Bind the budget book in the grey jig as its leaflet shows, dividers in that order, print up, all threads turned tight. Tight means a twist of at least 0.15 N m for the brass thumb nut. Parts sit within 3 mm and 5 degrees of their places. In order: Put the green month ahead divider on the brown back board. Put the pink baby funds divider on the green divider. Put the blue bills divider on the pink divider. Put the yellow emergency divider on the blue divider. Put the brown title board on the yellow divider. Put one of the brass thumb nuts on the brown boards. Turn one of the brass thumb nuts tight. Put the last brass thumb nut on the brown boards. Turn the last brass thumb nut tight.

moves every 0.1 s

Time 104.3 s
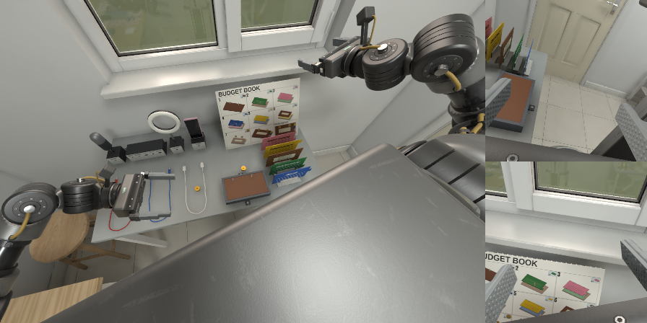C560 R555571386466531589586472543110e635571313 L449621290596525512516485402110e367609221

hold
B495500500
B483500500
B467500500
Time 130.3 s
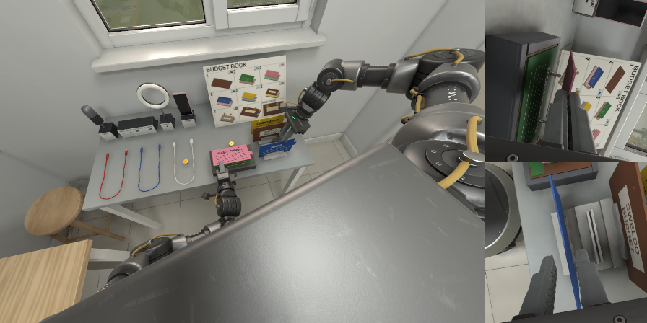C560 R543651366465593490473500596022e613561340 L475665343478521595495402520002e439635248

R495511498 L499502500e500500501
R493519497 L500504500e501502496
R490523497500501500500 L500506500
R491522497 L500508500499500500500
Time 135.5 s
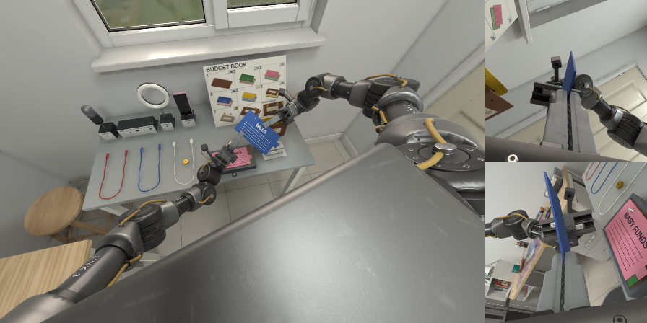C560 R519632366415520451482577562001e599580345 L499633359561459568518423438002e433622267

hold
hold
hold
R505499503
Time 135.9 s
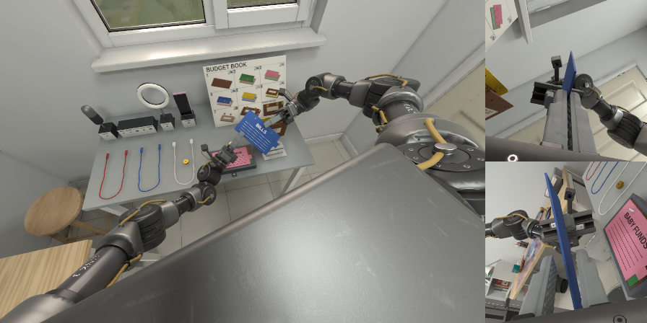C560 R519632366415520451482577562022e599580345 L499633359561459568518423439002e433622267

R517497509
R524494514 Le503498502
R518495511 Le506496504
Le508495506
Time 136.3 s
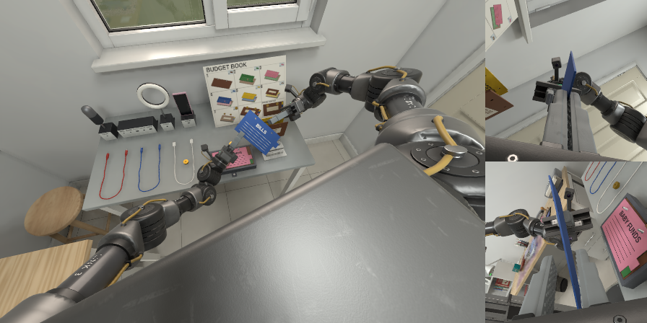C560 R526631370415520451482577562022e598576347 L499633359561460568518423439002e434622268

Le509495506
R502499503504500498500 L498501499499498499500
R510497513514498494500 L492508494493494497500e486498501
R516498524526496489500 L484518489486488495500e470502494
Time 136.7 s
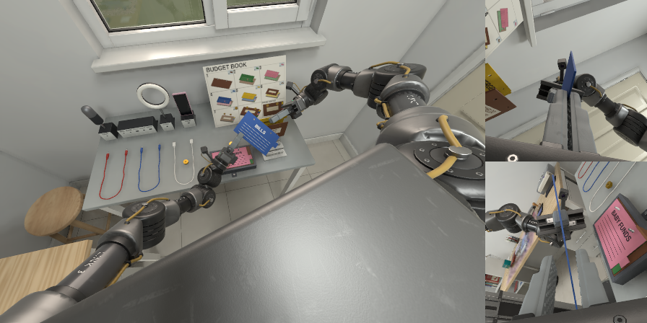C560 R528630373417529452484570569022e598573347 L497635358557462573519420444002e434621269

R514503530534494485500 L475527483479481492500e464507486
R509511531537492482500 L470532480475476490500e472515477
R506518532537490480500 L469535478473473488500e486520472
R506522534535488479500 L470535480474472487500e501522471
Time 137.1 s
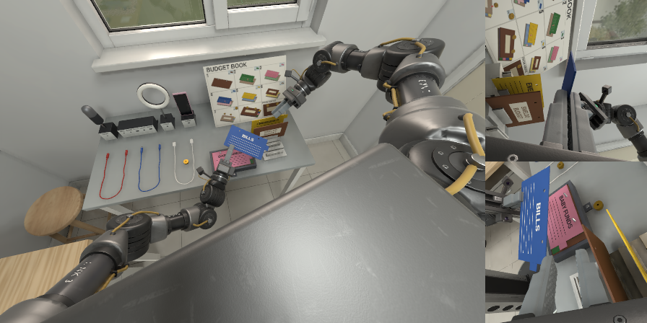C560 R532635385432566467487534593022e598561350 L487647351526483595519404478002e424625262

R507526536533486479500 L472534482475471486500e514522472
R507526535530486479500e479491510 L473533483476470486500e525522472
R506521529524488483500 L476530484478470486500e536520474
R504514520516492488500 L480527486481472488500
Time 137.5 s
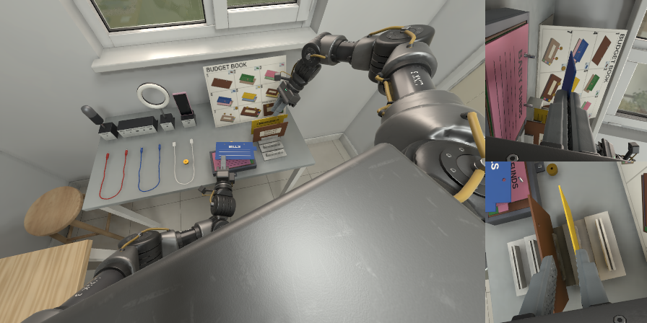C560 R534644397455588485475504597022e591557354 L477659344489512599502401512002e431633251

R503508510508496494500 L488522491488481493500
L494516496495491497500
L497511500499497499500
L499506500e503498503
